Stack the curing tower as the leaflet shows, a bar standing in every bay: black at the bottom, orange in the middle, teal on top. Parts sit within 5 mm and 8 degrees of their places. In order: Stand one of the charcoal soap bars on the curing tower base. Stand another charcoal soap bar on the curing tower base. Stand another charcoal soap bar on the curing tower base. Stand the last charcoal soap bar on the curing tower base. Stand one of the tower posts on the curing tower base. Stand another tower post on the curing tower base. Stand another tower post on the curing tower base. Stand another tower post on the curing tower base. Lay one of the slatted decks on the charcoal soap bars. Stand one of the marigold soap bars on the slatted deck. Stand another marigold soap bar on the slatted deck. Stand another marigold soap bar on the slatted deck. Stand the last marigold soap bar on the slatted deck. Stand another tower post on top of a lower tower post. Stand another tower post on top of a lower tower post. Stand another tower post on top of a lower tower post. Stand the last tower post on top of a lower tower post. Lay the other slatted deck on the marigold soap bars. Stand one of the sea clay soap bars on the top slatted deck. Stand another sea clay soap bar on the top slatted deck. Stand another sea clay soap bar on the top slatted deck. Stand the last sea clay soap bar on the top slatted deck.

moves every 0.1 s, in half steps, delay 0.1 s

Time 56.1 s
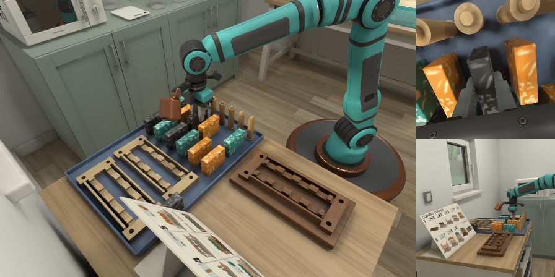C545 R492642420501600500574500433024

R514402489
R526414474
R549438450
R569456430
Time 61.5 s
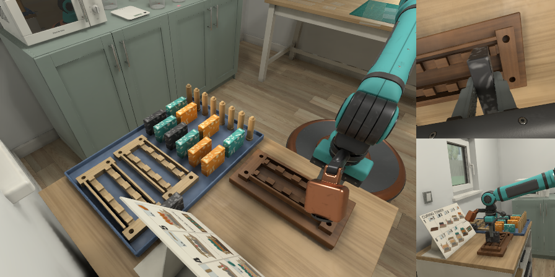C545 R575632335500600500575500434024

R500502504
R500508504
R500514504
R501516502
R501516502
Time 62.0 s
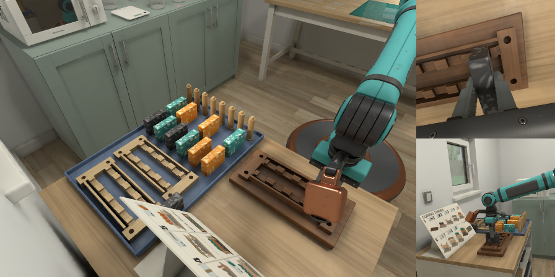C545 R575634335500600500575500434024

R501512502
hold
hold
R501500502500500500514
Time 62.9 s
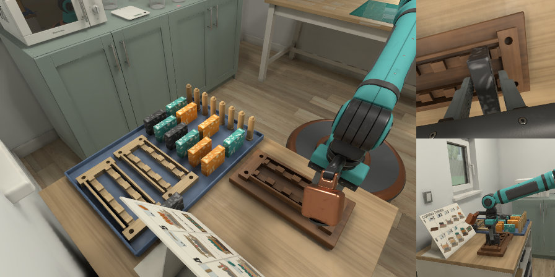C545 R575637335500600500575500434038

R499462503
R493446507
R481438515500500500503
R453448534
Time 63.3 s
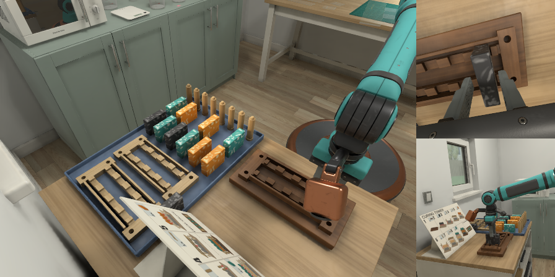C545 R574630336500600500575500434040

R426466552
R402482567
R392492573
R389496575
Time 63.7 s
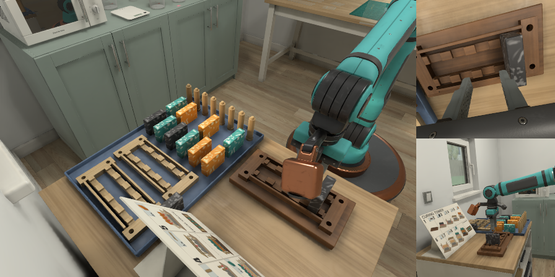C545 R561625344500600500575500434041

R387498576
R389500575
R387502576
R390504577
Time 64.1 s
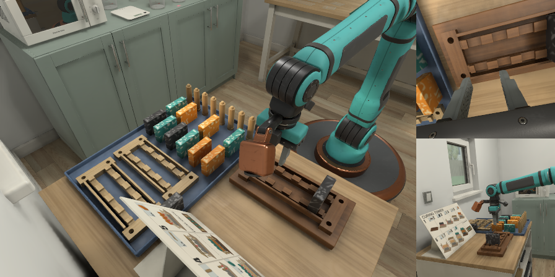C545 R542625356500600500575499434041

R390506577
R389506575
R389508575
R389508575
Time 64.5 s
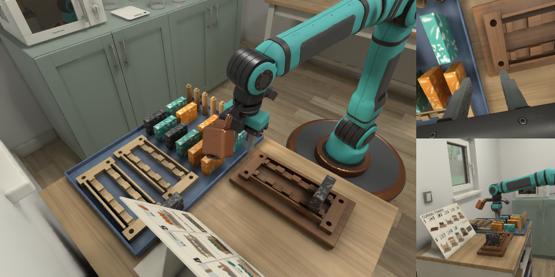C545 R523626369500600500575499434041

R389508575
R389510575
R389510575
R391512574
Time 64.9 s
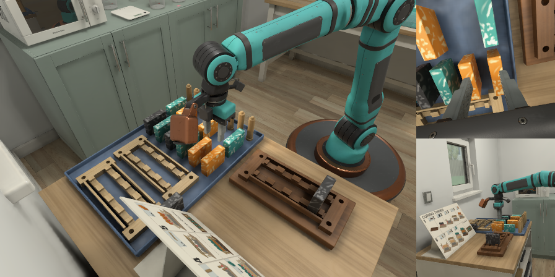C545 R503628382500600500575499434041

R392512573
R396514571
R401516568
R419516556
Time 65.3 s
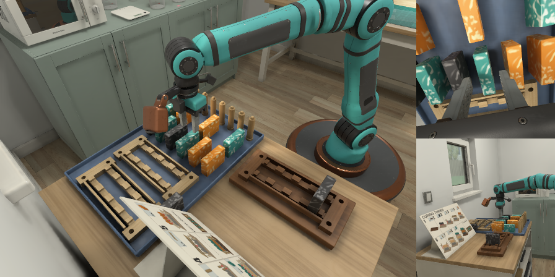C545 R484631395500600500575499434041

R442514539
R469508522
hold
hold
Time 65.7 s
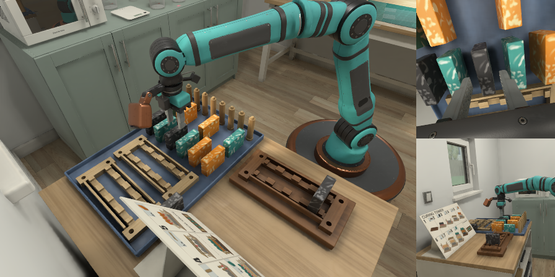C545 R474634401500600500575500434041

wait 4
R503496498
hold
hold
hold
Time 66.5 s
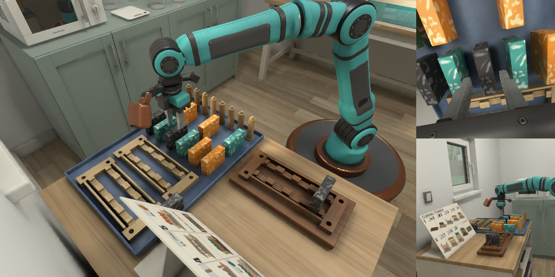C545 R474634401500600500575500434041

R502512499500502500500
R502528499
R502548499
R502554499
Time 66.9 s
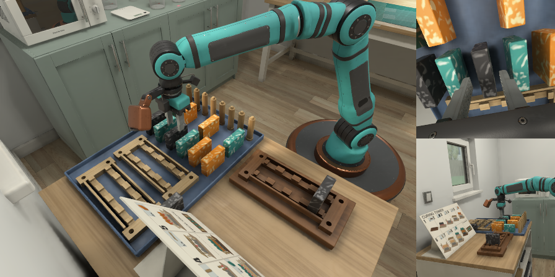C545 R474637401500600500575500433041

R502548499
R503534501
R503518501
R503506501
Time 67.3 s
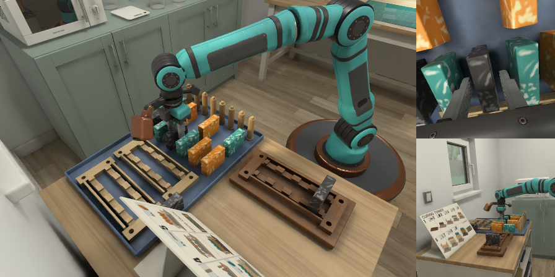C545 R474645401500600500575500433041

hold
R503498501500500500460
R503498501500500500460
R503496501500500500468
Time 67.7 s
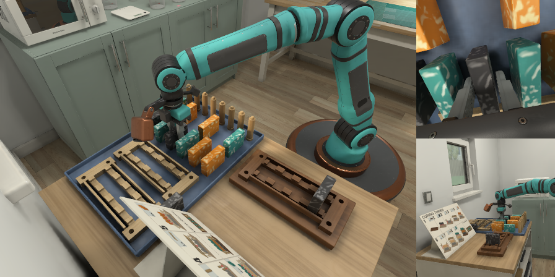C545 R474646401500600500575500433025

hold
R502494499
R502478499
R503456498
R510424496
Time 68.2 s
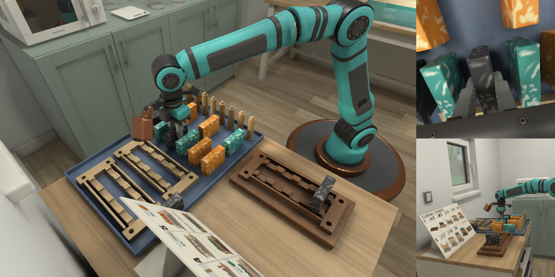C545 R474644401500600500575500433024

R518400491
R542396476
R567404460
R592428444
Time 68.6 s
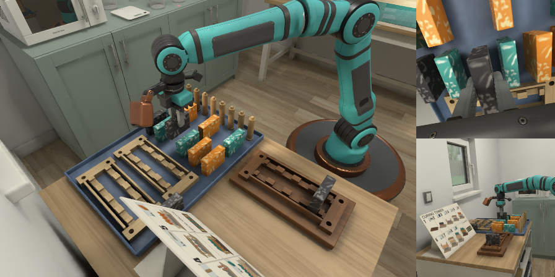C545 R478629398500600500574500433024

R606446433
R614466430
R617476426
R619486427
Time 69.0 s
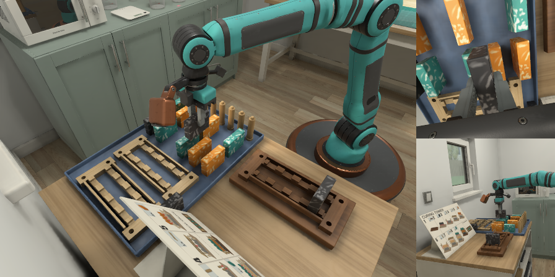C545 R495621387500600500575500433024

R619494427
R619500427
R619504427
R618506425
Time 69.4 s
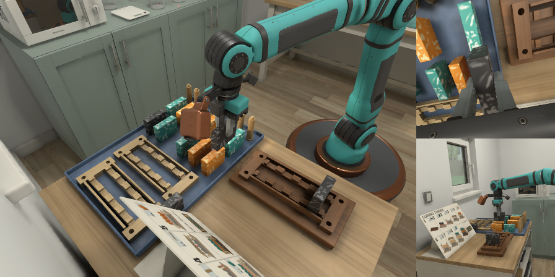C545 R515620375500600500575500433024

R617510426
R617512426498498501500
R618516428
R618520428
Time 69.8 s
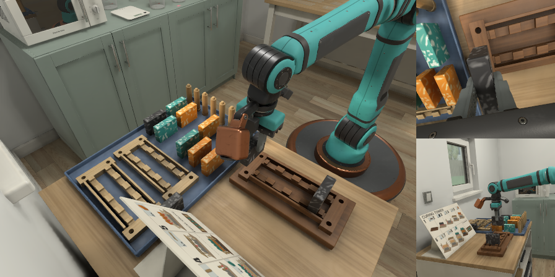C545 R535623362500600500575501434024

R616522429
R611526429
R606526433
R587526447
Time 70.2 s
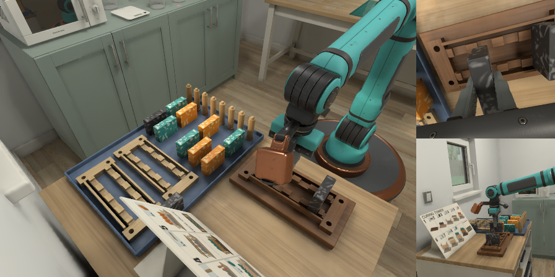C545 R554627350499600500575501434024

R564522462
R535514480499500498500
hold
hold
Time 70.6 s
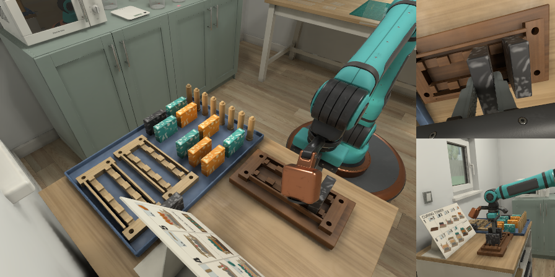C545 R565631343500600500575500434024

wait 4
R499498503
hold
hold
hold
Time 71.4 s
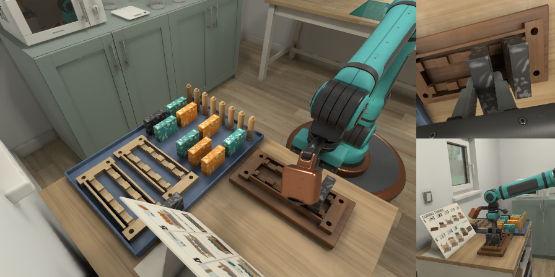C545 R565631343500600500575500434024

R501506502
R501516502
R501522502
R501522502
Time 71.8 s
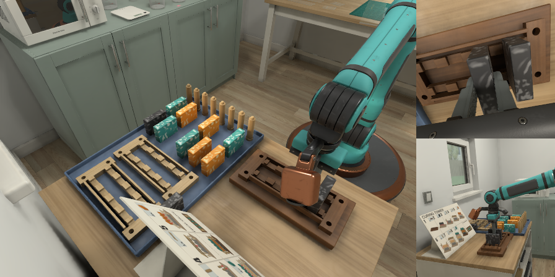C545 R565633343500600500575500434024

R501516502
R501512502500500500514
R501506502
hold
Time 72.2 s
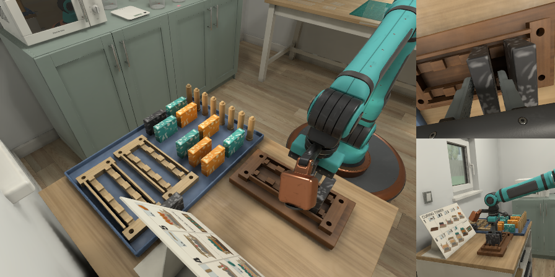C545 R565636343500600500575500434038

hold
R501496502
R501480502
R499462503
R493444507
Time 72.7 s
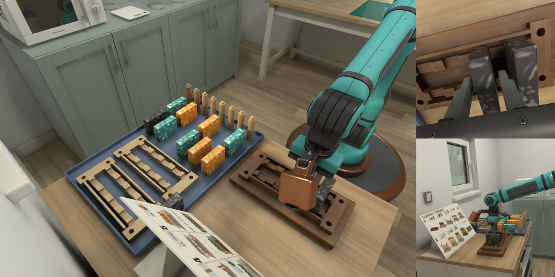C545 R565636343500600500575500434038

R479438516500500500503
R451450536
R423466554
R400482570
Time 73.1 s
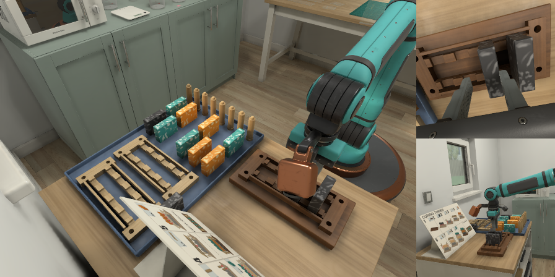C545 R561627346500600500575500434041

R392490576
R389494580
R389498580501502502500
R388500581
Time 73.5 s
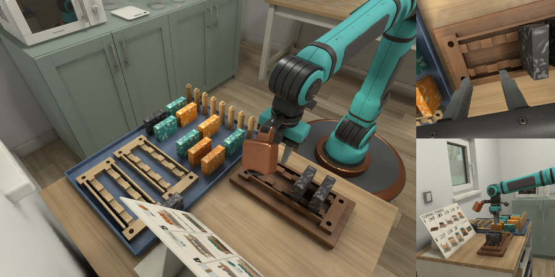C545 R544625358501600500575499434041

R388502581
R388502581
R389504580
R388504578
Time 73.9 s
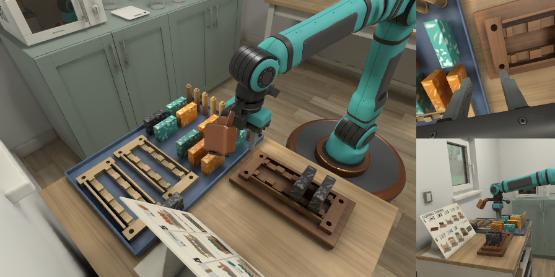C545 R524625371500600500575500433041

R388506578
R388506578500502500500
R391508579
R391508579
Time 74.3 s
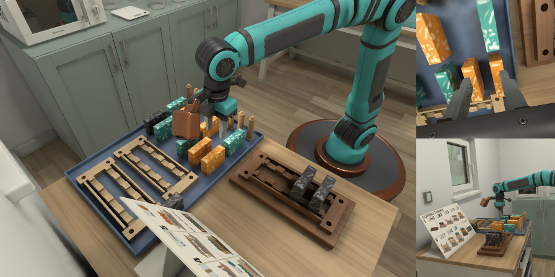C545 R504627384500600500574500433041

R391508579
R390508577
R388510578501502502500
R390512577
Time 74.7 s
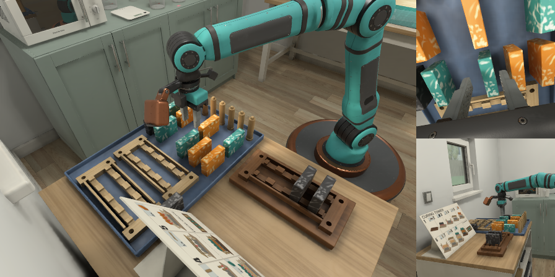C545 R485628398501600499574499433041

R391512579
R394512576
R398514571
R419514559
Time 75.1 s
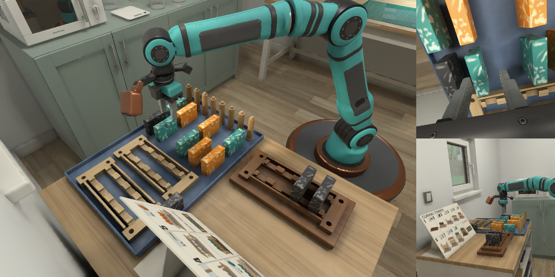C545 R466631411501600499573499432041

R441514542
R468508525
hold
hold
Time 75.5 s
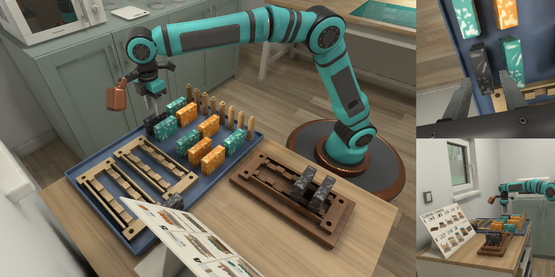C545 R454634419501600500573499432041

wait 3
R503496498
hold
R505494497
hold
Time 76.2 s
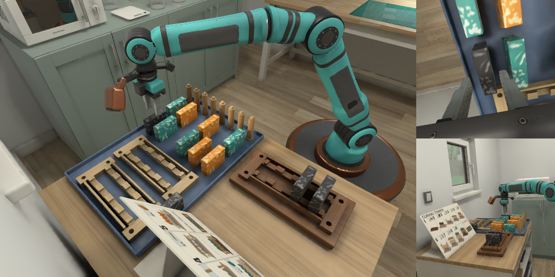C545 R453634420500600500573500432041

hold
hold
hold
R501514502
R499530503500498500500
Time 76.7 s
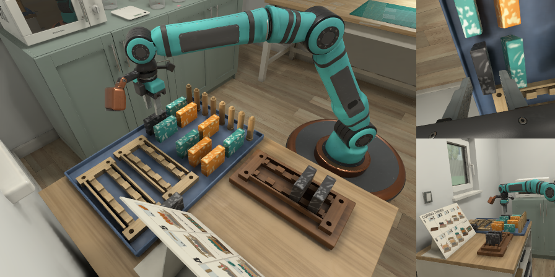C545 R454634419500600500573500432041

R498548501
R500554500
R503548501
R504534500
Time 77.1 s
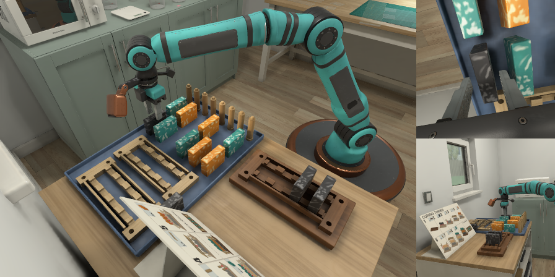C545 R453641420501600500574500433041

R504518500
hold
hold
R503496501501500502460
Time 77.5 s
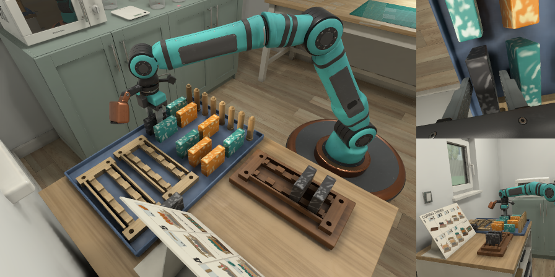C545 R453646419500600500574500433041

R503496501500500500460
R503496501500500500460
hold
R503494501
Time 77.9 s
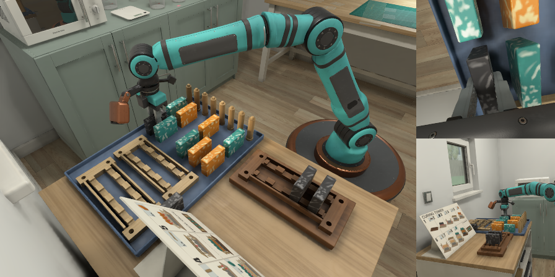C545 R453646419500600500574500433024

R503480501
R503458501
R505424497
R512396493
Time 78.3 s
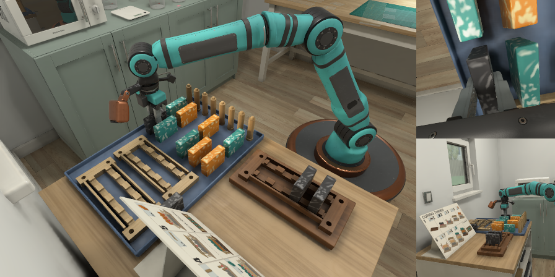C545 R453644420501600500574500433024

R530384481
R551388468
R574406453
R591426442
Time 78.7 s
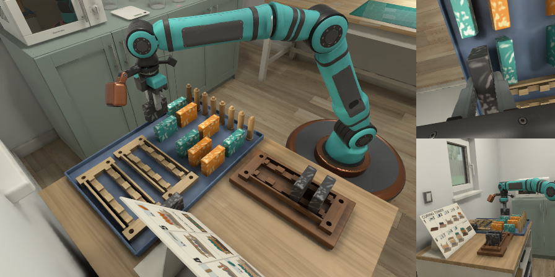C545 R457626417500600500574500433024

R602446433500498500500
R609462429
R610476428
R612484427
